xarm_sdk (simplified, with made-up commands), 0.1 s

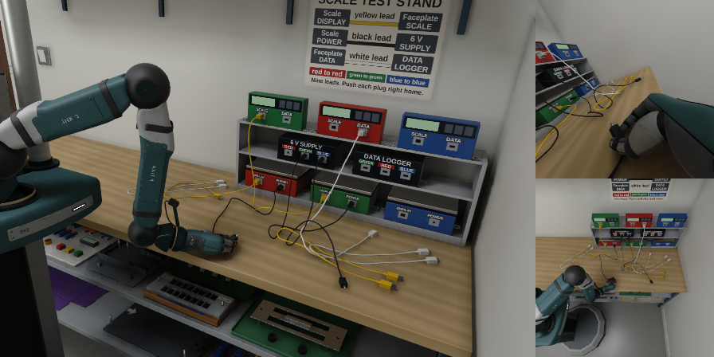R 419 358 14, 15 90 -41, 99 -17 0, 7, tips 19 30 124, 16 61 125, 7 44 68. Base. Camera 898 -455 584, -39 84 -37, 90 44 5
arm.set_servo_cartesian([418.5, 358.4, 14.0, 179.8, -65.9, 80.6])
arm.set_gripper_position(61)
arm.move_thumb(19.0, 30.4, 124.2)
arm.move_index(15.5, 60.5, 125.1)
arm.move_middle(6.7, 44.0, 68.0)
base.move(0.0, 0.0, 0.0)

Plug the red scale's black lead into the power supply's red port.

arm.set_servo_cartesian([419.6, 359.3, 11.0, 179.9, -65.8, 80.5])
arm.set_gripper_position(0)
arm.move_thumb(14.0, 34.5, 123.1)
arm.move_index(16.5, 55.6, 124.1)
arm.move_middle(6.6, 44.1, 67.4)
